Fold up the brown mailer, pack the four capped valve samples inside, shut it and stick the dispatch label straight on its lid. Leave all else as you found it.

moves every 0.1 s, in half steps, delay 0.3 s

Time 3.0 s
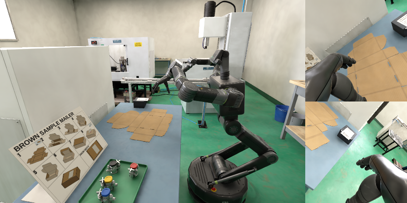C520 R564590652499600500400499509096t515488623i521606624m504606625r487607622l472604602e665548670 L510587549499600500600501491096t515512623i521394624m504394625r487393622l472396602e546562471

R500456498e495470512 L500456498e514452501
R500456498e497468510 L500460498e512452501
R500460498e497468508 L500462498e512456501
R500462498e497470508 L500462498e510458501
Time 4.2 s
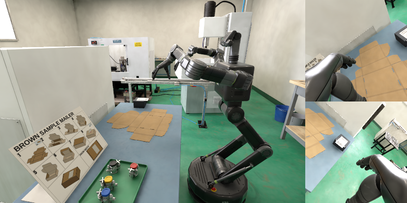C520 R564562652499600500400500509096t515488623i521606624m504606625r487607622l472604602e662527676 L510559549499600500600501491096t515512623i521394624m504394625r487393622l472396602e554531472

R500454498e493466507 L500456498e506452501
R500460498e495466506 L500462498e504454500
R500472496e496472504 L500474496e502462500
R500484496500500498500 L500486496e502478498
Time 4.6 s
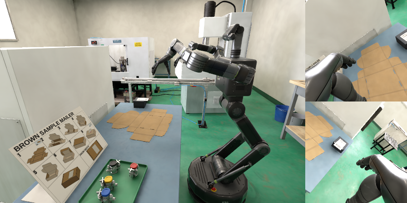C520 R564553652500600500400500509096t515488623i521606624m504606625r487607622l472604602e660520678 L510550549499600500600501491096t515512623i521394624m504394625r487393622l472396602e555521472

hold
hold
hold
hold
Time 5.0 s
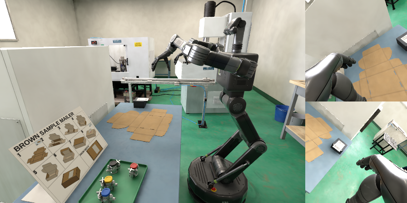C520 R564548652500600500400500509096t515488623i521606624m504606625r487607622l472604602e660516679 L510546549499600500600500491096t515512623i521394624m504394625r487393622l472396602e556515471

hold
B501503499
L500498498500500498500 B505513494
B511528488
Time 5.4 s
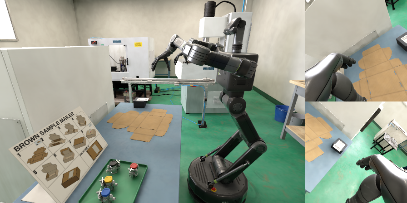C520 R564548652500600500400500509096t515488623i521606624m504606625r487607622l472604602e660516679 L510546549499600500600501491096t515512623i521394624m504394625r487393622l472396602e556515472

R495494486502500500500 B516541483
R490494481 B519548481
L492500487502500500500 B519548481
B517543482
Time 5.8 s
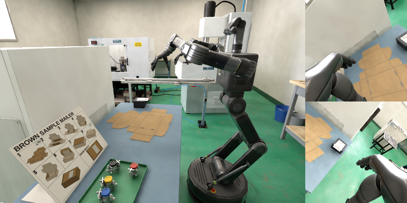C520 R564548648500600499401500512096t515488623i521606624m504606625r487607622l472604602e658516668 L508545546500600499599500488096t515512623i521394624m504394625r487393622l472396602e548516463

B512531487
B507517493
hold
hold
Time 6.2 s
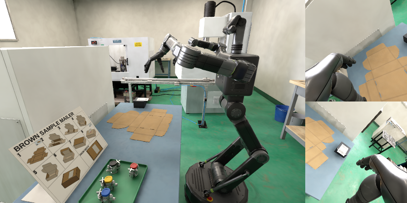C520 R558547630501600501401501517096t515488623i521606624m504606625r487607622l472604602e656516649 L496546531500600501599500483096t515512623i521394624m504394625r487393622l472396602e535515452

hold
hold
hold
hold
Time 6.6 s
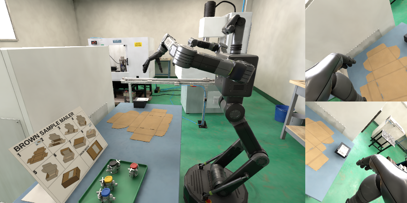C520 R559548631500600500402500518096t515488623i521606624m504606625r487607622l472604602e656516648 L496545533500600499598500482096t515512623i521394624m504394625r487393622l472396602e534515451

hold
hold
hold
hold
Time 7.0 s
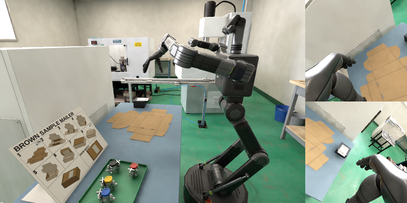C520 R558548629500600500402500518096t515488623i521606624m504606625r487607622l472604602e655516648 L495545531500600500598500482096t515512623i521394624m504394625r487393622l472396602e534515451

hold
L502500498504500497500
L505504505507500495500
L511508516514498489500
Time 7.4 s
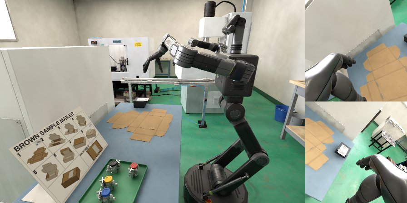C520 R558548630500600500402500518096t515488623i521606624m504606625r487607622l472604602e656516648 L495545532500600500598500482096t515512623i521394624m504394625r487393622l472396602e534515451

L519510527522496484500
L525512536528494477500e496516501
L532512543537492469500
L537508548544490464500
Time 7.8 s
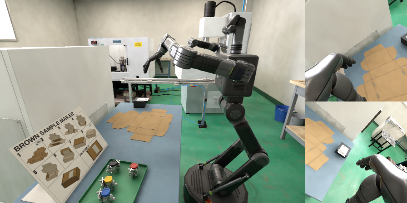C520 R558548630500600500402500518096t515488623i521606624m504606625r487607622l472604602e656516648 L497547535506600507598496483096t515512623i521394624m504394625r487393622l472396602e533518451

L542504554549488455500e492542499
L545494559553484446500e494542499
L545480559556478437500e494544501
L543466558560474427500e494556499
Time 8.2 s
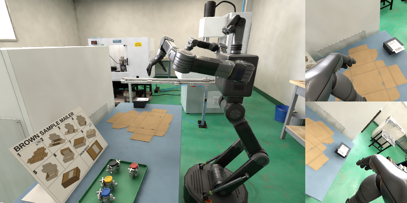C520 R558548630500600500402500518096t515488623i521606624m504606625r487607622l472604602e656516648 L505549546527589536596477485096t515512623i521394624m504394625r487393622l472396602e532525451

L535450551563472418500e497558494
L521436539563470406500
L502424524563468394500
L481416507563468383500
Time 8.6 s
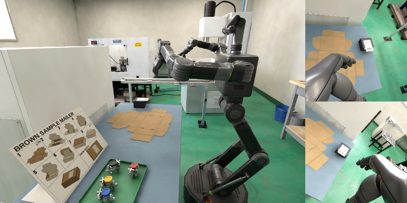C520 R558548630500600500402500518096t515488623i521606624m504606625r487607622l472604602e656516648 L515542561552546572577439482096t515512623i521394624m504394625r487393622l472396602e531536450

L457414487563472373500e512574488
L433416465563476371500e514568487
L415424446561480374500e516560485
L414438436557484386500e515550483
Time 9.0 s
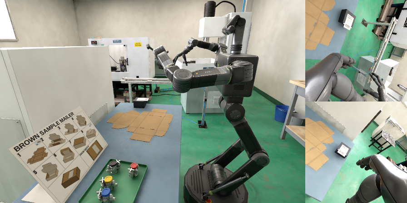C520 R558548630500600500402500518096t515488623i521606624m504606625r487607622l472604602e656516648 L514523566538468587520411459096t515512623i521394624m504394625r487393622l472396602e532551449

L415446430555486399500e515534479
L421458429550486414500e512522478
L421470431545484421500e510510476
L425490434538484424500e508504474
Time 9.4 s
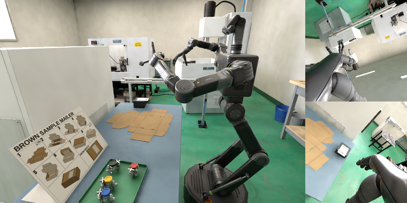C520 R558548630500600500402500518096t515488623i521606624m504606625r487607622l472604602e656516648 L494506555475427564460448425096t515512623i521394624m504394625r487393622l472396602e535561445

L426512436531484423500e507498472
L431536441527486420500
L438556446522486419500
L451572452516488418500e510502476
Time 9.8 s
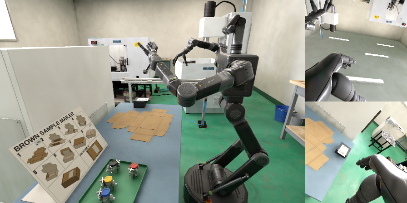C520 R558548630500600500402500518096t515488623i521606624m504606625r487607622l472604602e656516648 L475503540428441537454500411096t515512623i521394624m504394625r487393622l472396602e537562439

L466586455512490419500
L483592458508492419500e509496472
L494592454508492419500e511494470
L505582448507492424500e511492470
